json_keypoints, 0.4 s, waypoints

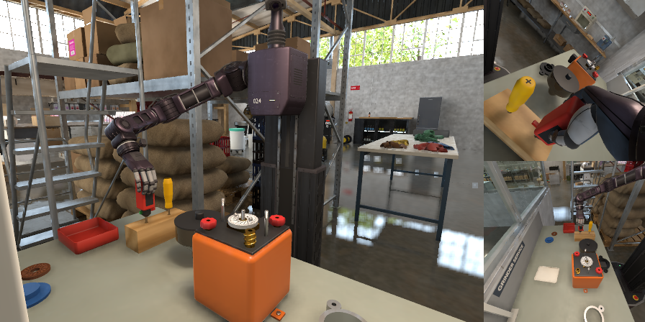R 481 -195 179, 0 0 -100, -6 100 0, 36, tips 14 14 105, 18 63 105, 3 62 105, -11 61 102, -24 59 92. Base. Camera 909 504 409, -78 -60 -18, -61 79 0
{"arm": {"points": [481.2, -195.3, 299.1, 482.8, -223.0, 179.1, 479.3, -167.6, 179.1], "thumb": [13.9, 14.3, 104.5], "index": [18.2, 62.5, 105.3], "middle": [2.9, 62.3, 105.1], "ring": [-11.1, 61.4, 102.2], "little": [-23.6, 58.5, 91.9]}, "base": [0.0, 0.0, 0.000]}

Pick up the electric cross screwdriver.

{"arm": {"points": [481.7, -195.6, 341.1, 482.9, -215.9, 221.1, 480.4, -175.1, 221.2], "thumb": [15.4, 51.0, 91.1], "index": [16.9, 40.2, 98.8], "middle": [3.8, 49.9, 101.6], "ring": [-10.4, 54.3, 100.6], "little": [-23.5, 57.1, 91.9]}, "base": [0.0, 0.2, -0.001]}
